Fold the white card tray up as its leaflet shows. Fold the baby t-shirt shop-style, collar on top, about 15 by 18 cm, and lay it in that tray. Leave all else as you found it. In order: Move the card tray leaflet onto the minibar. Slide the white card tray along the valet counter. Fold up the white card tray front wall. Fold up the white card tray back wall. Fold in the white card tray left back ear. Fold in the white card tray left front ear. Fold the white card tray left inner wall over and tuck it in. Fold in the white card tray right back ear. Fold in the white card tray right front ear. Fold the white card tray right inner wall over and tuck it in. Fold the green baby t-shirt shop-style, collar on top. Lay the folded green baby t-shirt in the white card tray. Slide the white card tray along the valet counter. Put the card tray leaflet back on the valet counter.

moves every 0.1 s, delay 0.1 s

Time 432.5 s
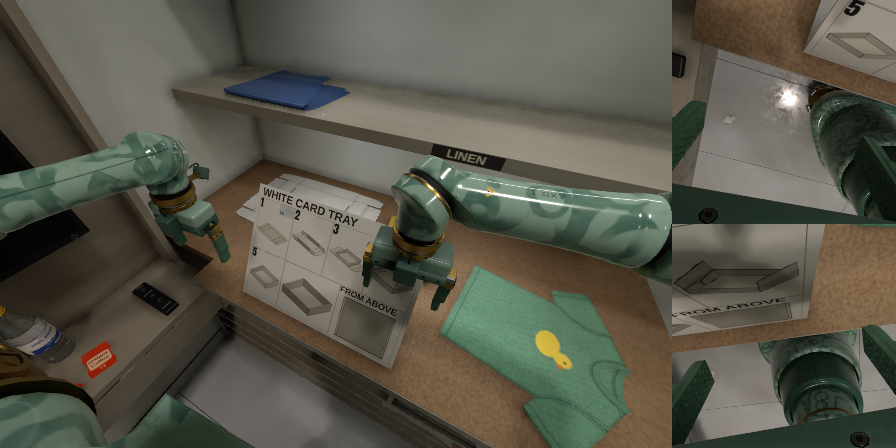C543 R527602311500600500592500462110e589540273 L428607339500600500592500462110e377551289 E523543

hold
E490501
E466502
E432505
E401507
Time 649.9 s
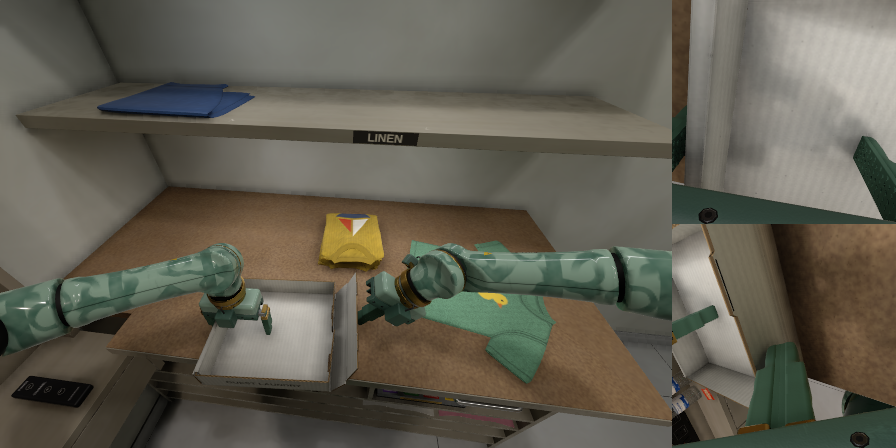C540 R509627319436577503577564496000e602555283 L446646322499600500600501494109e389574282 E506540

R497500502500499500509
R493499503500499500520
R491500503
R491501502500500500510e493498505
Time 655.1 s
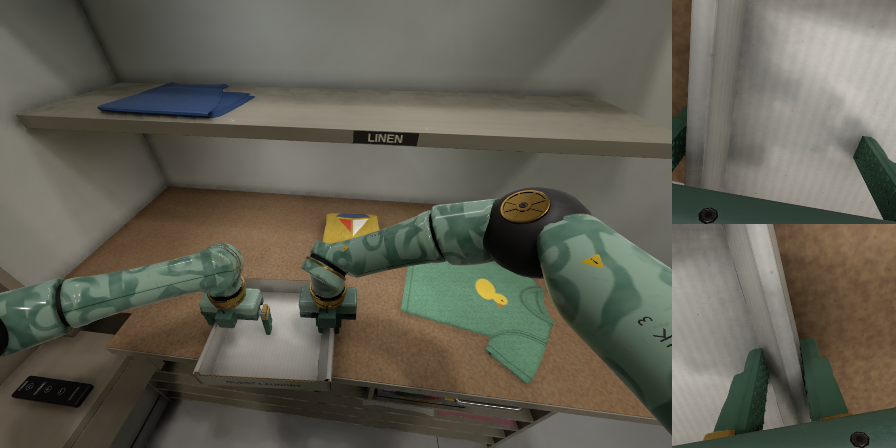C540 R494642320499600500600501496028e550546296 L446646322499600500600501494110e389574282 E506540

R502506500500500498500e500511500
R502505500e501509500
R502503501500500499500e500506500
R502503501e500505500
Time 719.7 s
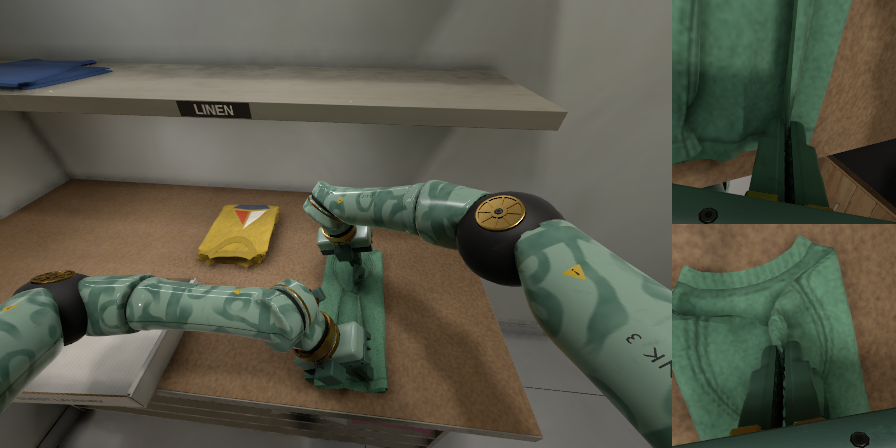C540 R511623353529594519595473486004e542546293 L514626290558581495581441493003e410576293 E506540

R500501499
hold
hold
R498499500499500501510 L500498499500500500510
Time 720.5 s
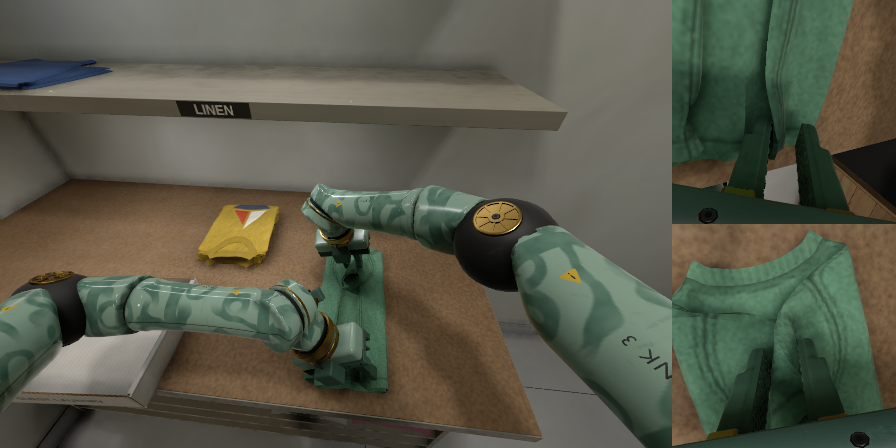C540 R508624352525595519596477486022e543546293 L513625290558582495581442493020e409575293 E506540

R484500492501498509500 L489495501500500504504
R482500492501498509500 L487492502501500506500
R483499494501498509500 L486489503501500507500
R488494496500498508500 L485486505501500508500
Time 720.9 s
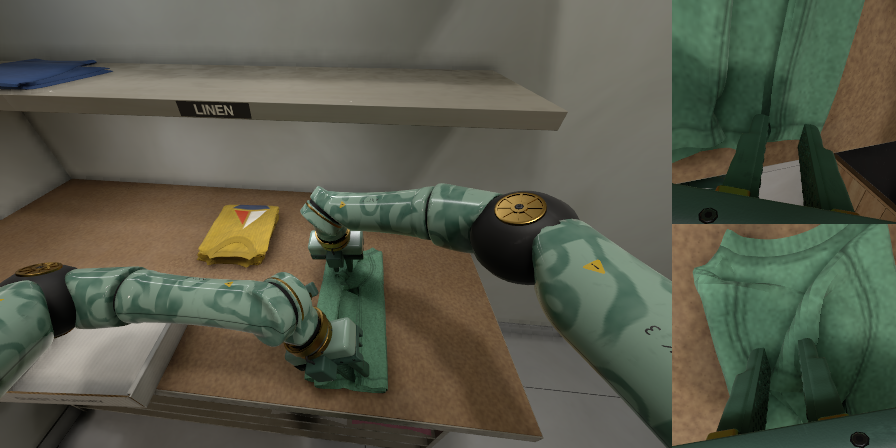C540 R501624349513597522599490489022e547545294 L508622291552585495585448492024e407569295 E506540

R494488499500498508506 L483484507501500509504
R505483502501498508500 L479483511501500511500
R514482504501499507500 L478485514501500512500
R512487504 L485491510500500509500
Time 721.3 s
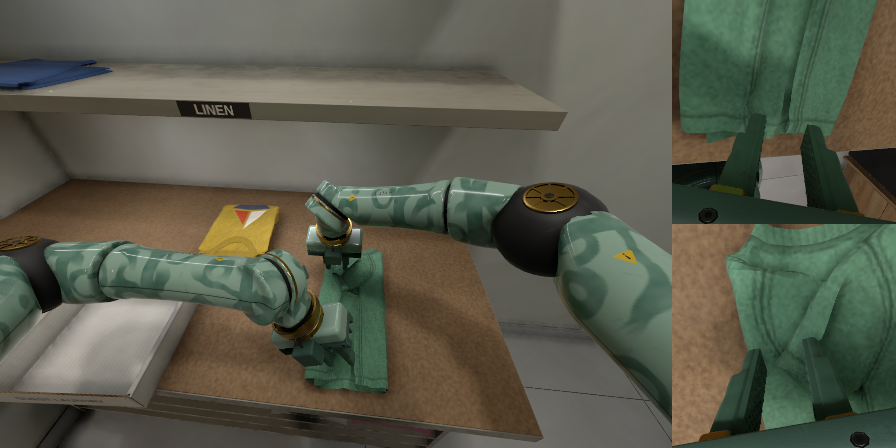C540 R501619349501597523600501491028e557541295 L500616295539592497592461492028e406559298 E506540

hold
L499499500
hold
hold
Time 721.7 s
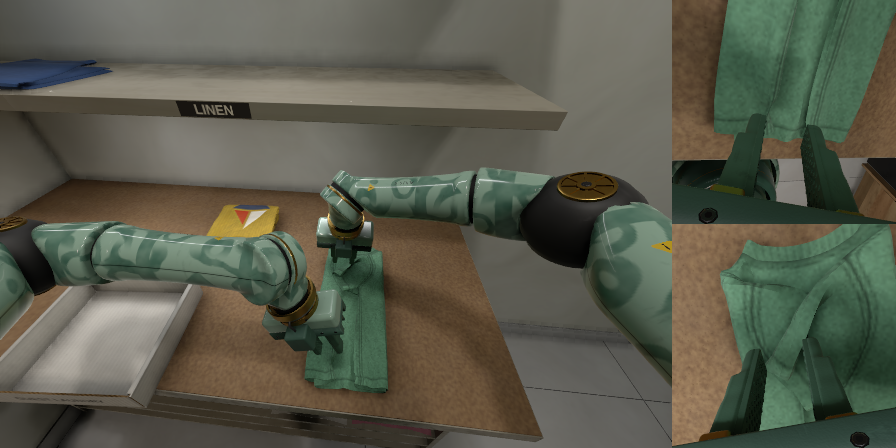C540 R503617350499597523600503492028e558541295 L497614297534594496594466492028e407557298 E506540

R502499498499501501500 L499500499501501500500
R504499497499503501500 L497500499501503500500
R508499494498506502500 L495500500502506500500
R513498491497510502503 L492500500503510501503
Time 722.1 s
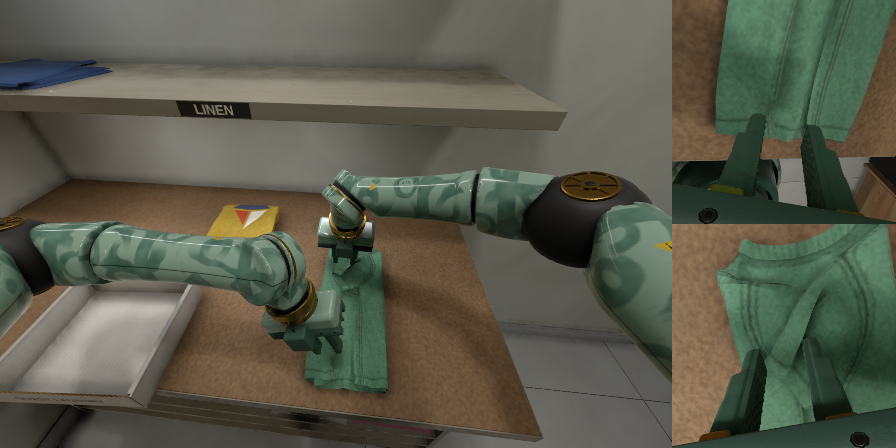C540 R504617349498598522599504488028e561540295 L496614297534594497593466489028e406557298 E506540

R516497489496513503500 L490501499504513501500
R519497488495514504500 L488501499505514501500
R519498487494515505500 L487500500505515501500
R520498487494516504500 L487500500505515501500
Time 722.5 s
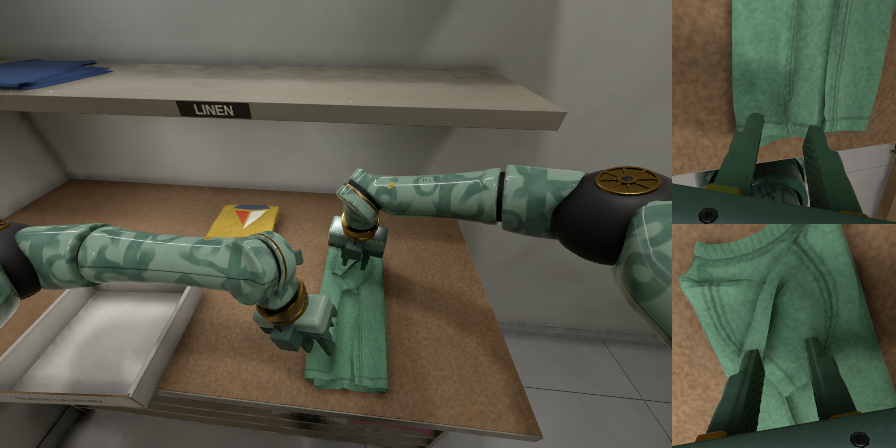C540 R511616345497599516595508469031e570539294 L492615297532595497590468469031e402557296 E506540

R520498487494515504500 L487501500504515501500
R519497487495515504500 L487501499504515501503
R519497487495516504503 L487500499505515501500
R519497487494516504500 L488500500505515502504
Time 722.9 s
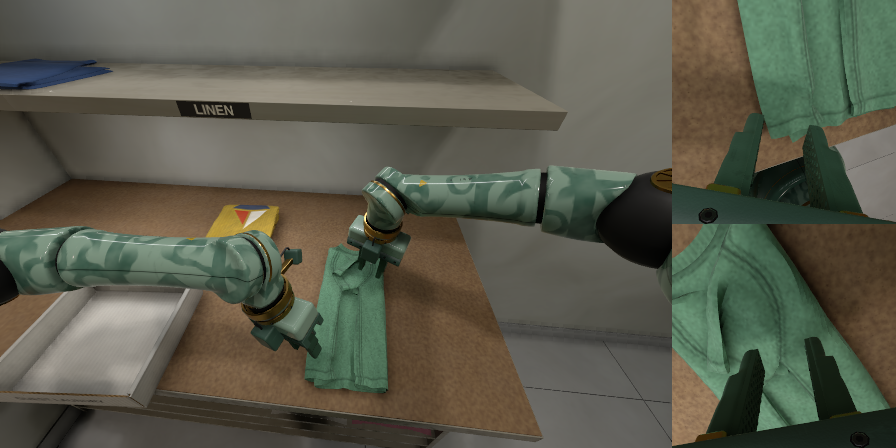C540 R519615339493599509585510448031e580538292 L486615297530595496580472447034e397557293 E506540

R518497486494515505500 L488501500505515502500
R517498486495515505500 L488501499505515501500
R514498483495515504500 L490500498505515501500
R510499480496516503503 L493500498505515501503
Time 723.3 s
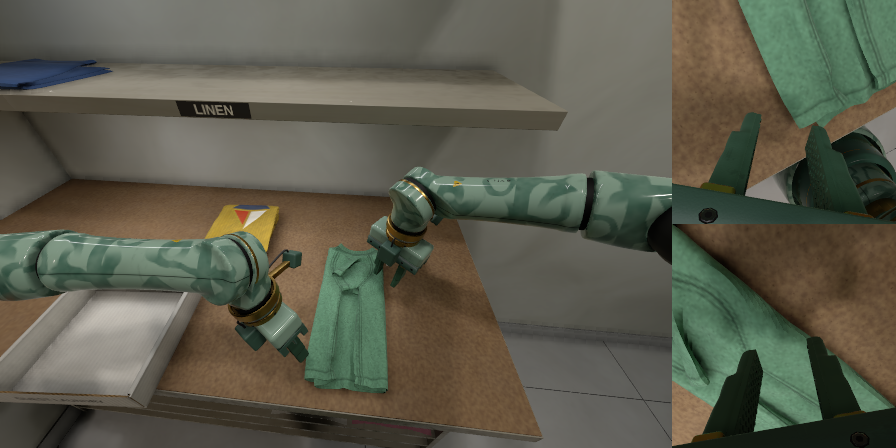C540 R527614334488599503569511429034e590539288 L481616297528596497567478429035e394557291 E506540

R505500476497516503500 L497501497505515501500
R500500473497516503500 L500501496505516502500
R496500470498516502500 L503501495505516502500
R495501469498516502504 L504501495505516501503
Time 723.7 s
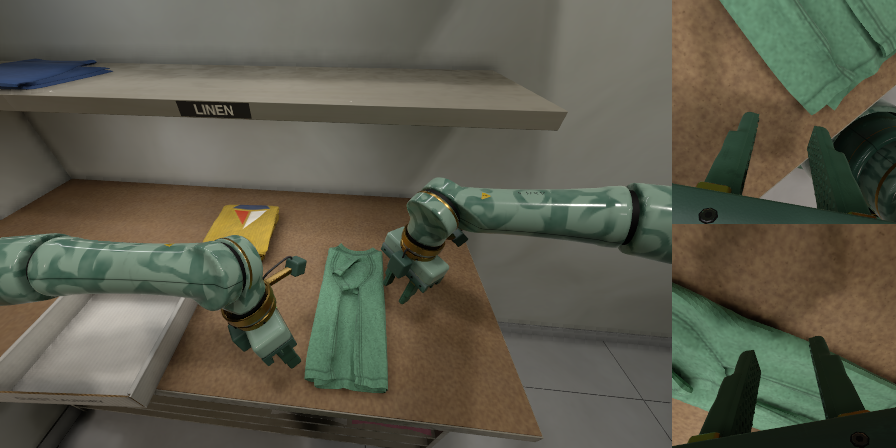C540 R528614323484599502550510414037e598540285 L480616295526597498548486414038e395557291 E506540

R494502468498516502500 L504502494505516501500
R494502468498516502500 L504502494505516502500
R494502468498517502500 L504502494505516502500
R494501469498517503503 L504501495505516501504
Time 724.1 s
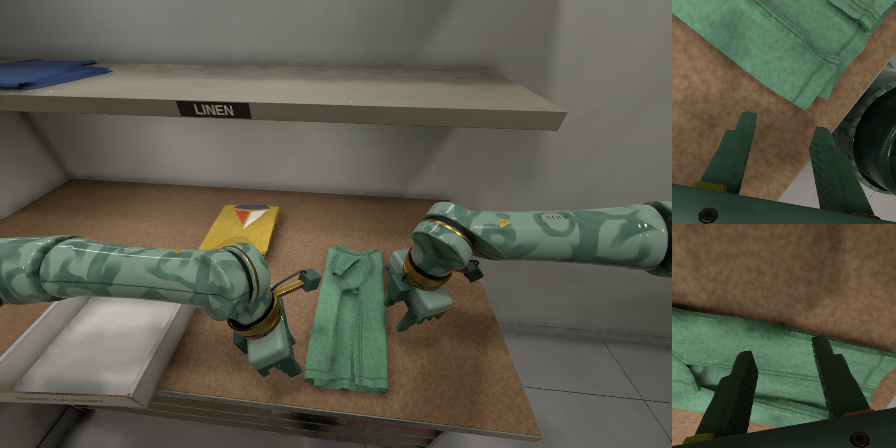C540 R526615310482598504527509404041e602542282 L482617293524597500526493404041e397558293 E506540

R494501468498516503500 L504501494505516501500
R494502468498516502500 L505501494505515501500
R492504470498514502500 L506504495505514501500
R490507473498512502500 L507506496504512501500
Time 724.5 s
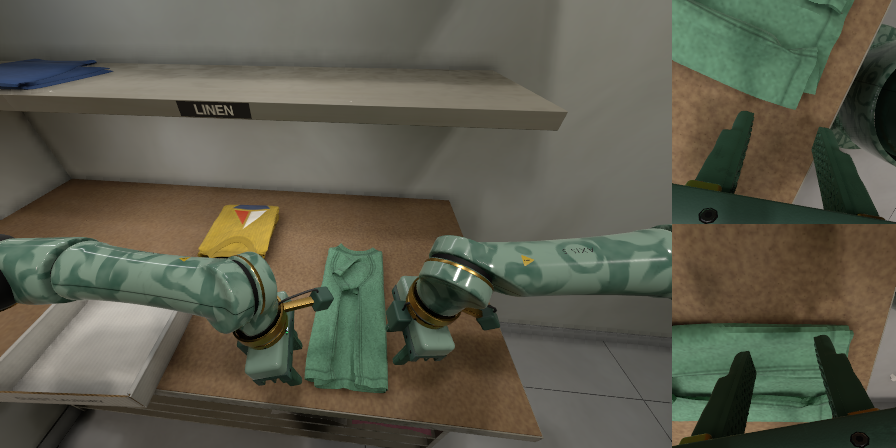C540 R523615296480598506503507400044e605546280 L484618291523597502503501400045e400559294 E506540

R488511478498509501500 L507508496503509501500
R487513483499506500500 L508510497502505501500
R489511489 L507509498501502500500e507511501
R492508494 L505506499
